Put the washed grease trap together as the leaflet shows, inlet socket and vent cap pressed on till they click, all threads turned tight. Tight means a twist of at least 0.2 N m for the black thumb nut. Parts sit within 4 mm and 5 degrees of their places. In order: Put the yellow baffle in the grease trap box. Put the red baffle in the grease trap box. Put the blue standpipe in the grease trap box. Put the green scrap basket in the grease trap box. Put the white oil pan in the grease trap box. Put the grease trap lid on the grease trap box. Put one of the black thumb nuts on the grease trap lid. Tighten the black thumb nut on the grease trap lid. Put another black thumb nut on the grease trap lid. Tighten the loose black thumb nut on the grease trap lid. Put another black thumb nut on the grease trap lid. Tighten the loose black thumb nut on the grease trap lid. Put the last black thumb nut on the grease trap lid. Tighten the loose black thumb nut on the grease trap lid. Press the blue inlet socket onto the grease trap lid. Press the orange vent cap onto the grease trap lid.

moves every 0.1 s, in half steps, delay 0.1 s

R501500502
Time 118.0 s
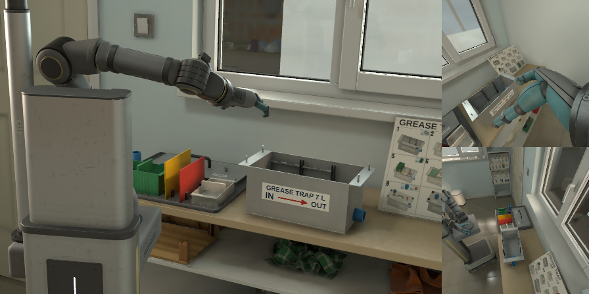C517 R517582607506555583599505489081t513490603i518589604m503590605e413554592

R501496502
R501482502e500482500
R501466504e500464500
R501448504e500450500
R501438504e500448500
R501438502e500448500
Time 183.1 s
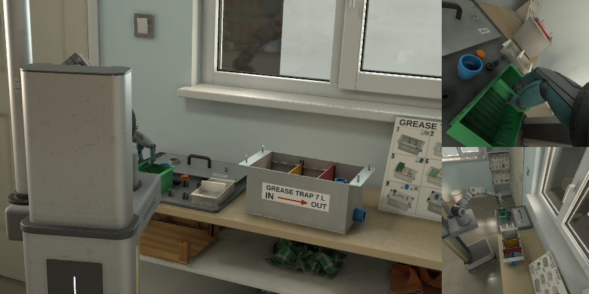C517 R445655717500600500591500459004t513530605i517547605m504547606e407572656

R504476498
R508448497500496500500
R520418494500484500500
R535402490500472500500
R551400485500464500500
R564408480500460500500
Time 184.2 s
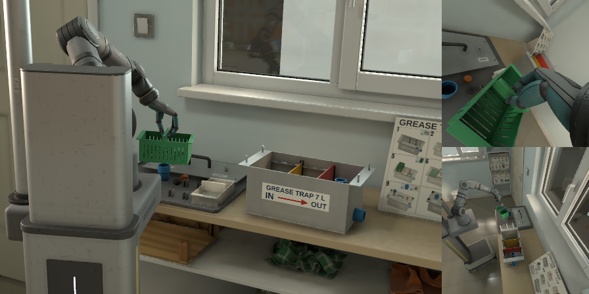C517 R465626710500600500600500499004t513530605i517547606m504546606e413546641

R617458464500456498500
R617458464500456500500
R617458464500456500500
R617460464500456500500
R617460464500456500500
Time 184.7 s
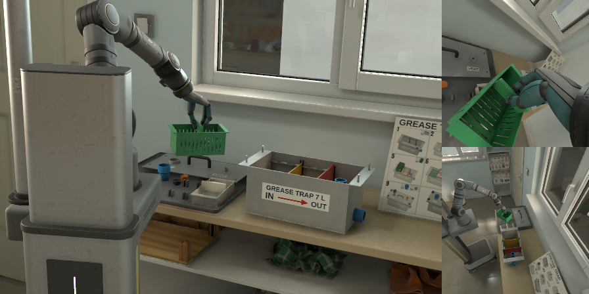C517 R490617702500600500594500533004t513530605i517547606m504546606e428534632

R617460464502456500500
R617458464502456500500
R617456464502454498500
R617460464500454498500
R617468464500454498500
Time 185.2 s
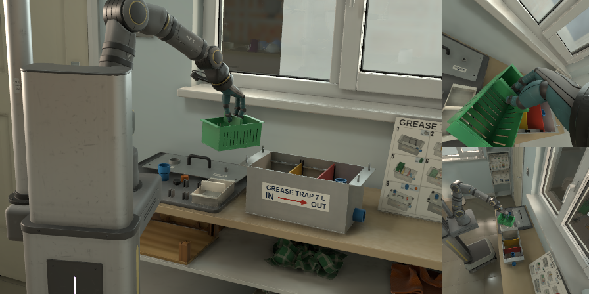C517 R515608694499600500578501563004t513530605i517547606m504546606e446530624

R615478465500456500500
R605494467502462500500
R588510471502468500500
R562522480502476498500
R539526486502484498500
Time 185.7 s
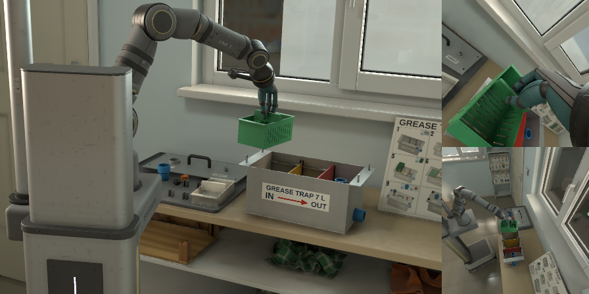C517 R539605686499600500554500584004t513530605i517547606m504546606e463535624

R523534494500488500500
R514538497500490500500
R510532497
hold
hold
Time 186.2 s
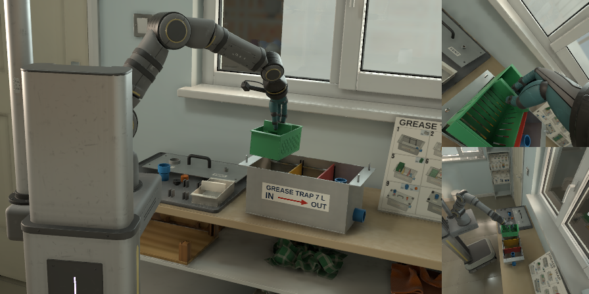C517 R545612684500600501545500589004t513530605i517547606m504546606e471540625

R500500500
hold
hold
R500498500500498500500
R500500500
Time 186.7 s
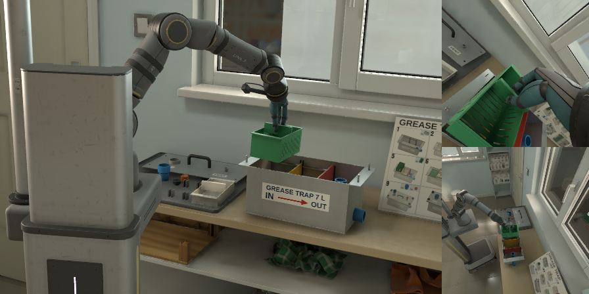C517 R546613684500600501545499589004t513530605i517547606m504546606e471540625

R498514502502494496500
R498528502503492492500
R498536502503492492500
R500534500
R500524500
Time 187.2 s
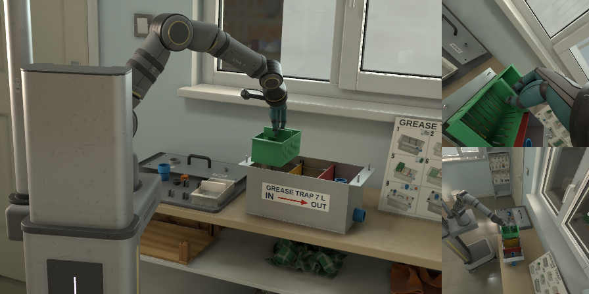C517 R546617684504600502541497591004t513530605i517547606m504546606e472540624

R500514500t501507498i500496499m500496498
hold
hold
hold
hold
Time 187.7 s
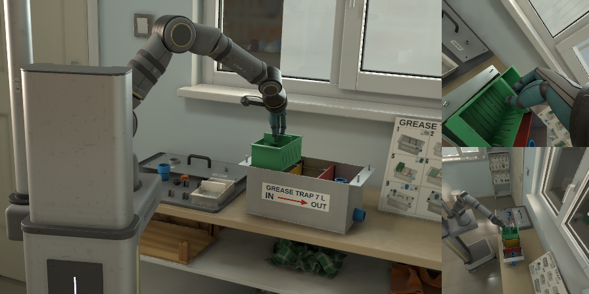C517 R546620684504600502541496591004t514530605i517547606m504546605e474541624

hold
R498498500
R496498502
hold
hold
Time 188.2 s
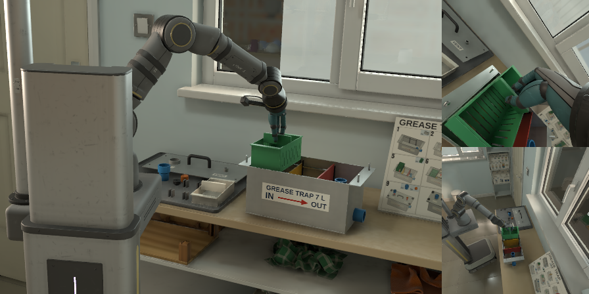C517 R546620684504600502541496591004t514530605i517547606m504546605e473541624

R500498500
hold
hold
R500500500500496502500
R500500500502492504500
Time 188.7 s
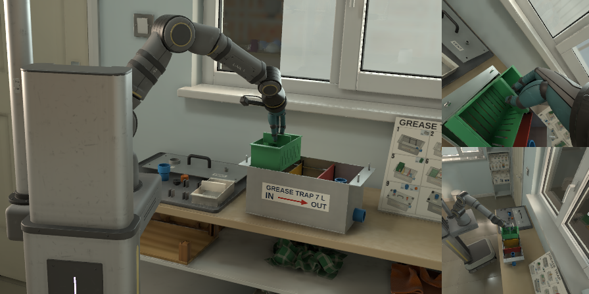C517 R545620684504600502541496591004t514530605i517547606m504546605e473541624

R500508500502492504500
R500514500
R500522500
R500524500
R500524500
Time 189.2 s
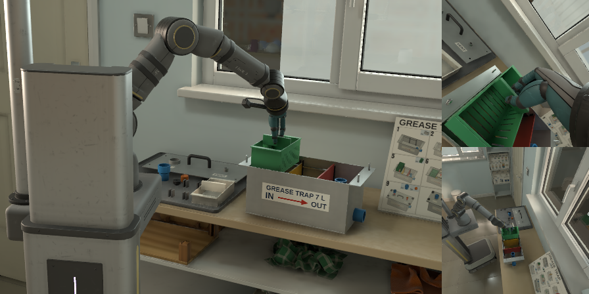C517 R545622684502600504537496593004t514530605i517547606m504546605e475542624

R500520500
R500514500
R500508500
hold
hold
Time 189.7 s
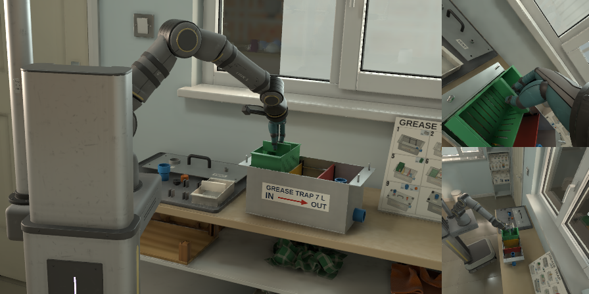C517 R545627684502600504537496593004t514530605i517547606m504546605e477544624

hold
R498518500496498502500
R498536502492498505500
R498546502492498505500
R500540502494500503500
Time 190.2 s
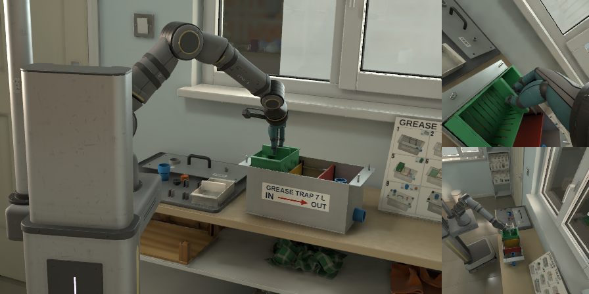C517 R545631684500600501536499593004t514530605i517547606m504546605e478545625

R500528502
R500516502t499507498i500495498
R500510502
R500506502502500500500
R500508500506500497500
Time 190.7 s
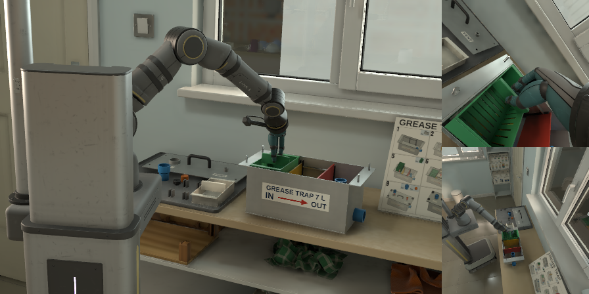C517 R545636684500600499536501593004t513530605i518547606m504546605e480548627

R498510500508500495500
R498508498508500495500
R498504500
hold
hold
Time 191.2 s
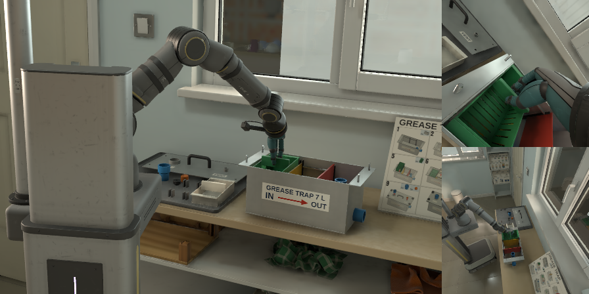C517 R545638684502600504536496593004t513530605i518547606m504546605e482548624

hold
R502508500
R502518500
R502524500
R500522500
R498514502
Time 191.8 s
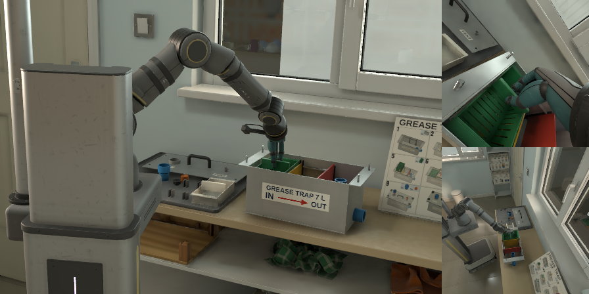C517 R546641684502600504536496593004t513530605i518547606m504546605e483550624

R498508502
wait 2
Rt500506499i500497499m500498499
Rt500502500i500499500m500499500
Rt500499500i500501500m500501500
Rt500499500i500501500m500501500
Rt500498500i500502500m500502500
Rt500497500i500503500m500503500
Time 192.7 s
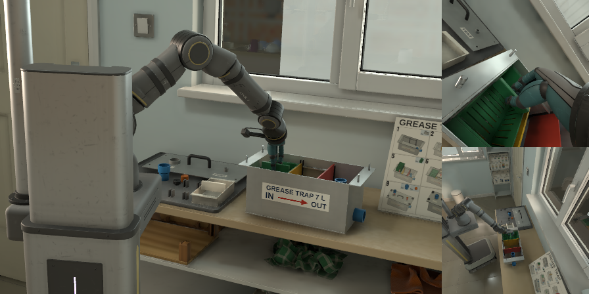C517 R545643684502600504536496593007t513528605i518548606m504547605e484551624

R500500500t500495500i500506500m500507500
Rt500493500i500509500m500509500
Rt500495499i500507500
hold
Rm500502500
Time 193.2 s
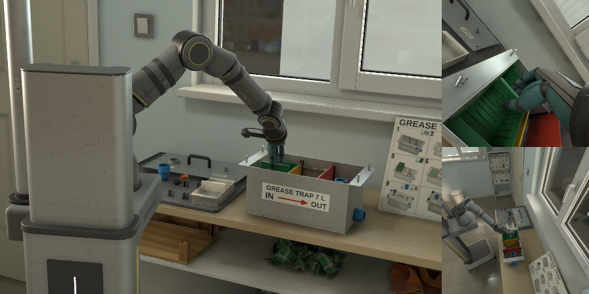C517 R546643684502600504536496593023t513521605i518557606m504556605e484551624

hold
R500498500t499500500
R500486500
R500472500
R500458502
R498450502
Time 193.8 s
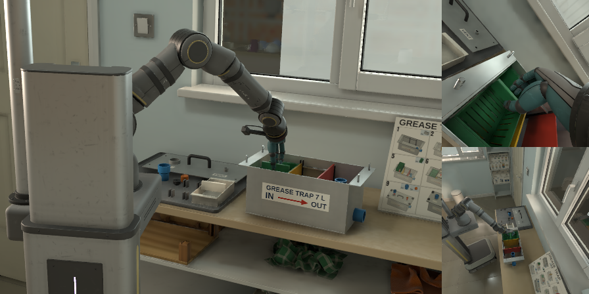C517 R546640684502600504536496593024t512521604i518558606m504558605e483550624

R500450500
R500454500
R500470502
R500484502
hold
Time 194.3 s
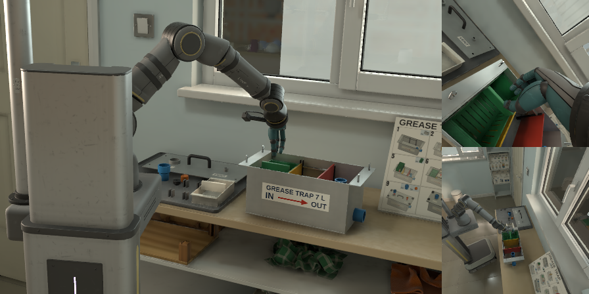C517 R546631684502600504536496593024t512521604i518558606m504558605e479546624

R500498500
hold
hold
R488498505502508498500t500498500i500502500m500502500
R477496508504516496500
R467492511505526491500
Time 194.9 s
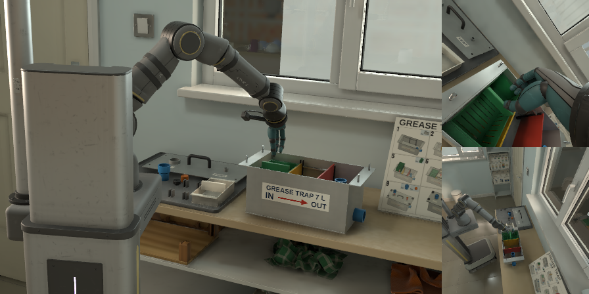C517 R545631685503600504538495592026t512520604i518559606m504559605e479545624

R465494512507534491500
R467494511507534491500
R471498507507532491500
R474502505507528493500
R474506503507524493500e539506428
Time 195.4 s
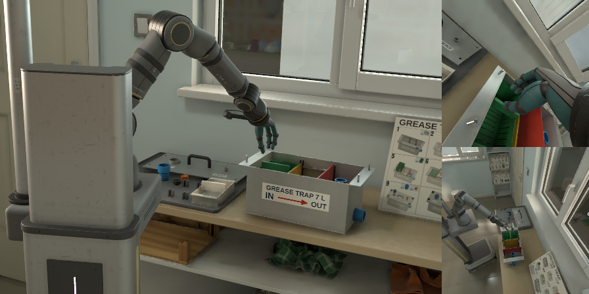C517 R538629687511599508558487580028t512519604i518560606m504560605e472539621

R476498504507522493500e548516421
R479490508509522491500e540518436
R473488513513518491500
R455490516517510484500
R440490520518498478500
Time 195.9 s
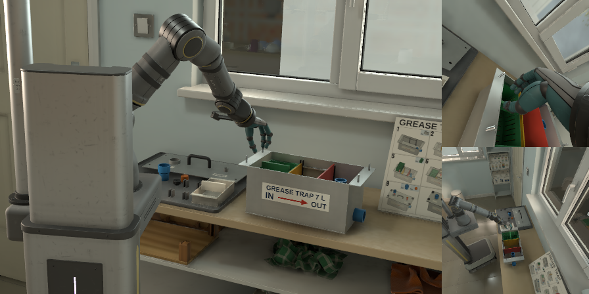C517 R533629688519597513570478568028t512519604i518560606m504560605e480541607

R430488525516482476500
R429490529510468481500e514512475
R433494533503458488500e510510483
R437500532495456494500e505504493
R436508528488458501500e496496504
